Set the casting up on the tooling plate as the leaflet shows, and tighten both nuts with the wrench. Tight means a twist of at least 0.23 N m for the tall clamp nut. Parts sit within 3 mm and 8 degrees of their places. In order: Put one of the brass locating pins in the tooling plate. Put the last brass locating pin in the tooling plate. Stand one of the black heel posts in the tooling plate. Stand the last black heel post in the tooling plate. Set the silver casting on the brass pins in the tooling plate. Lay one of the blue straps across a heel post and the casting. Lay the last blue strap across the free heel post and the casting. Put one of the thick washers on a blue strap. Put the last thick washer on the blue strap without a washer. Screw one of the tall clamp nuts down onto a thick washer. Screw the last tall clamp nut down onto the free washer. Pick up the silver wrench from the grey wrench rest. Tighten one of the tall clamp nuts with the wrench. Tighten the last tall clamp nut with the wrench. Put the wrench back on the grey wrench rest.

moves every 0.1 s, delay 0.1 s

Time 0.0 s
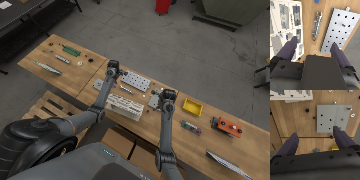C569 R550688294496600502530499595094e540648204 L461695353501600500547499588094e438647266 E528569

hold
R506496495500499499500 L497496499
R516491487501497498500 L493489496502499500500
R529485478501494497500 L489485493503498501500
R539479469501491496500 L486484491502497501500
R546476465501490495500 L483480491503496500500
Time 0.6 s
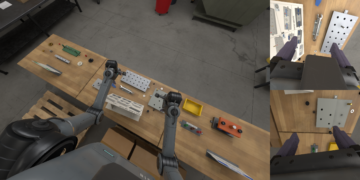C569 R562682285500600504521496598094e543650197 L456689351500600504545497589094e435648262 E528569

R549478463501490494500 L479477489504496501500
R550481461500490493500 L476477486505496501500
R550484460500490493500 L474478485505495501500
R552488460500489494500e499501482 L472480484505494501500
R552491460500489494500e496501485 L471481484506494501500
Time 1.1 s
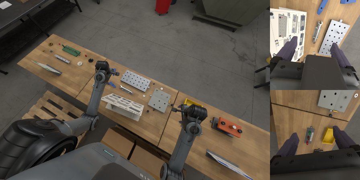C569 R590672263511599507501493600094e546651185 L443677343498599513536489593094e426650252 E528569

R552493460500489493500e498501487 L470483484506494501500
R552495460499489493500e498501490 L469487483506494500500
R552496460499490493500e498500495 L469489484506495500500
R553496460499490493500 L470491484506495501500
R553496460499490493500 L473493485506495501500
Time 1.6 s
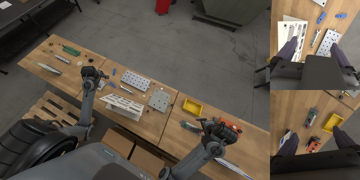C569 R619669241521597509479495598094e544652182 L426669334495597525526477594094e421651237 E528569

R552496461499490492500 L476494486505495500500
R548496464499490493500 L479495488504496500500
R541497469498492494500 L483496491504497500500
R532498477499494495500 L487497493503497500500
R523498484499496496500 L489498494502498500500
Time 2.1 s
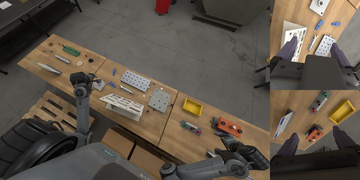C569 R643666222531594512463500593094e548651188 L415667328494594532519469593094e423651228 E528569

R512499492499498498500 L492498496
R505500497 L497500498501499500500
hold
hold
hold
R500500501
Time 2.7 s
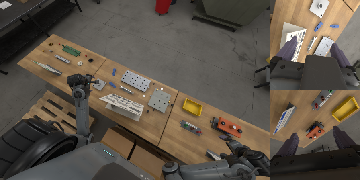C569 R646666220532594512461502592094e550651188 L413666327493594534518468593094e425651226 E528569

R501498504500498499500
R503496509500496498500
R504493514499494497500
R505491520499491496500
R506488526498489495500
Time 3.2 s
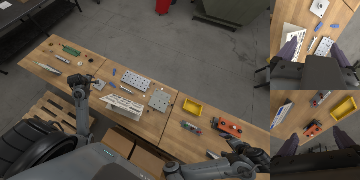C569 R647664224535593513454505589094e551651188 L413666327493594534518468593094e425651226 E528569

R506485531498487494500
R505483535497485493500
R503482540496482491500
R502481544496480490500e519496500
R499481547495479489500
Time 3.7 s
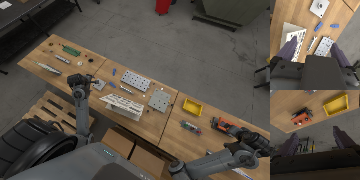C569 R650654246544588520430519568094e561649190 L413666327493594534518468593094e425651226 E528569

R496481549493477488500
R493482549492475488500
R489484550491474487500
R484488549489473486500
R481492546487472485500
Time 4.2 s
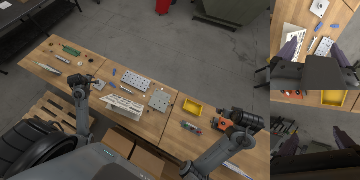C569 R645645274553580528415548524094e574644191 L413666327493594534518468593094e425651226 E528569

R479496543487472485500
R475492545489474485500
R472480550494477485500
R470469552498478485500e525480514
R467467549499479484500e524478515
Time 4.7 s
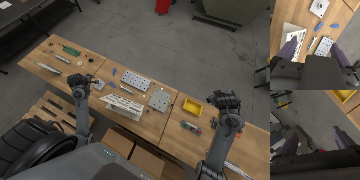C569 R631636300559569542434571477094e590634195 L413666327493594534518468593094e425651226 E528569

R466471544498481484500
R469477537498482484500
R471482530497482484500
R475489523495484484500
R480494518494485485500
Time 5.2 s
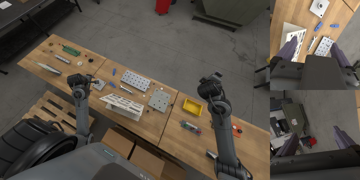C569 R615625318561554558467584456094e601622202 L413666327493594534518468593094e425651226 E528569

R486499512493486485500
R491505507492488485500
R495507506491487485500e519470501
R494510508489481485500e517467501
R493514508485475487500e515466501
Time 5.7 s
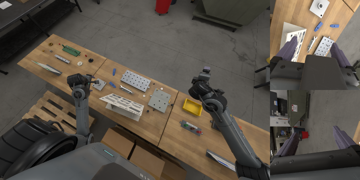C569 R609627324559545567507580440094e612606205 L413666327493594534518468593094e425651226 E528569

R495520501480474490500e513467501
R501524491478477492500e512468499
R507527480477481495500e510470497
R513526471477485497500e508472495
R517523465477489499500e507473495
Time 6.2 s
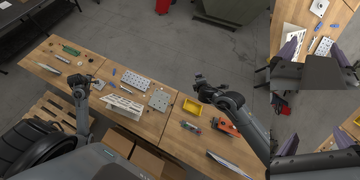C569 R610639319538564567547548426094e619587204 L413666327493594534518468593094e425651226 E528569

R520520461477493500500e506475496
R520515459478495501500e504479496
R520511458480497501500e504481494
R518509459483499502500e502484494
R516505462485501502500e502485495
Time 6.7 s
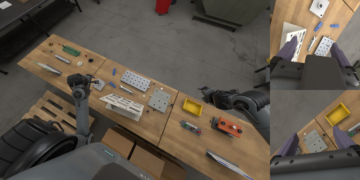C569 R620648296532586540556517419094e622575201 L413666327493594534518468593094e425651226 E528569

R513503467487502502500e501488497 Le500501501
R511501472489502502500e501491497
R509500478491501501500e501493498
R505500485494501501500e501494499
R502500492497501501500e499498500
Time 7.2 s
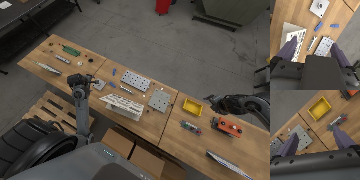C569 R627649280529593520554501416094e623568198 L413666327493594534518468593094e425651226 E528569

R501499497e501499499
hold
hold
hold
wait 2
B500504507
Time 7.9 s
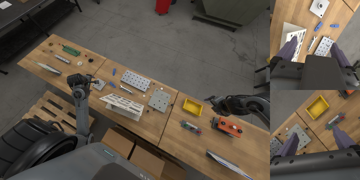C569 R627649279529594519553500415094e623567197 L413666327493594534518468593094e425651226 E528569

B500513519
B500523533
R498501501 B501532546
B502539557
B504545565
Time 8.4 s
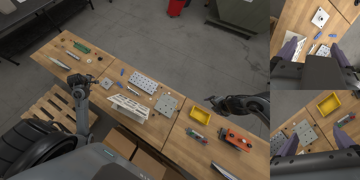C569 R627649279529594519553500415094e625567193 L413666326493594534518468593094e427651226 E528569

B507548570
B510549572
B512548570
B512545566
B511539559
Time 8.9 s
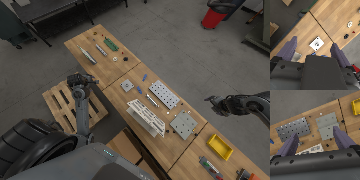C569 R627649279529594518553500415094e625567192 L413666327493594534518468593094e428651225 E528569

B509532549
B507525536
B505516523
hold
hold
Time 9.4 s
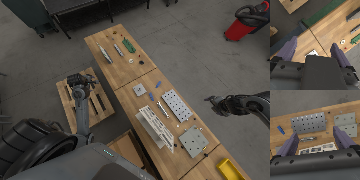C569 R627649279529594518553500415094e624567197 L413666327493594534518468593094e426651226 E528569

hold
R499500501500500500500
hold
hold
hold
R500501500 L500501500
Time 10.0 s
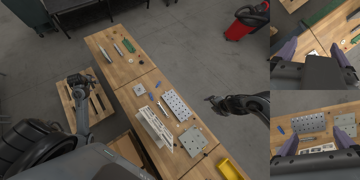C569 R627649279529594518553500415094e623567198 L413666327493594534518468593094e425651226 E528569

R500504500e500504500 L500504500e500504500
R500508500e500508500 L500508500e500508500
R500512500e500512500 L500511500e500512500
R500515500e500515500 L500515500e500516500
R500519500e500519500 L500519500e500520500
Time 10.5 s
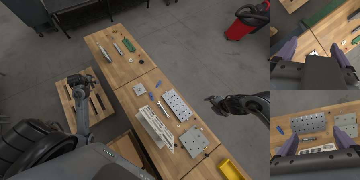C569 R627649279529594518553500415094e623567198 L413666327493594534518468593094e425651226 E528569

R500522500e500521500 L500522500e500521499
R500525500e500523500 L500525500e502520498
R500524500e500522500 L500524500e502520498
R500522500e500521500 L500522499e501520499
R500520500e500520500 L500520500e500520500
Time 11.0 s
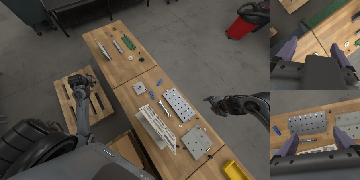C569 R627651279529594518553500415094e623568198 L413668327493594534518468593094e426651225 E528569

R500520499e500520500 L500520500e500520500
R500518500e500519500 L500519500e499520501
R500519500e500520500 L500519500e499520500
R500519500e500520500 L500519500e500520500
R500520500e500520500 L500521500e500520500
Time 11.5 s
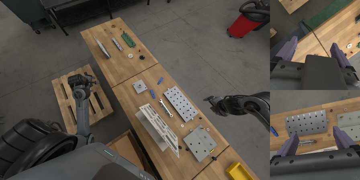C569 R627651279529594518553500415094e623568198 L413668327493594534518468593094e426651225 E528569

R500520500e500520500 L500520500e500520500
R500519500e500519500 L500519500e500520501
R500520500e500520500 L500520500e500520500
R500520500e500520500 L500520500e500520500
R500519500e500520500 L500519500e500520500
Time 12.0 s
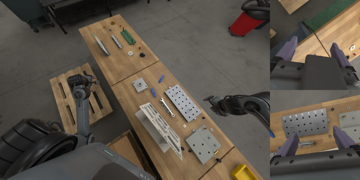C569 R627651279529594518553500415094e623567198 L413668327493594534518468593094e426649225 E528569

R500520500e500520500 L500520500e500520500
R500520500e500520500 L500520500e500520500
R500520500e500520500 L500520500e500520500
R500519500e500520500 L500519500e500520501
R500520500e500520500 L500519500e500520500
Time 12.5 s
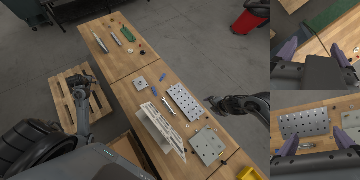C569 R627651279529594518553500415094e623568198 L413668327493594534518468593094e426651225 E528569

R500520500e500520500 L500520500e500520500
R500520500e500520500 L500520500e499520500
R500520500e500520500 L500520500e500520500
R500520500e500520500 L500520500e500520500
R500520500e500520500 L500520500e500520500
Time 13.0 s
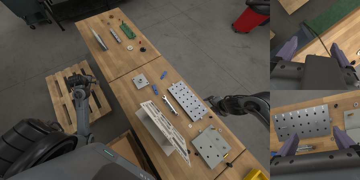C569 R627651279529594518553500415094e623568198 L413668327493594534518468593094e426651225 E528569

R500520500e500520500 L500520500e500520500
R500519500e500520500 L500520500e500520500
R500519500e500520500 L500519500e500520500
R500517500e500518499 L500517500e499520501
R500514500e500517499 L500513500e498520503
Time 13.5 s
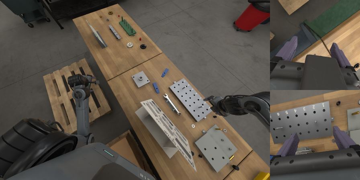C569 R627650279529594518553500415094e623567198 L413667327493594534518468593094e426650225 E528569

R500509500e500512499 L500509500e498514502
R500505500 L500505500e499506501
hold
hold
hold
hold
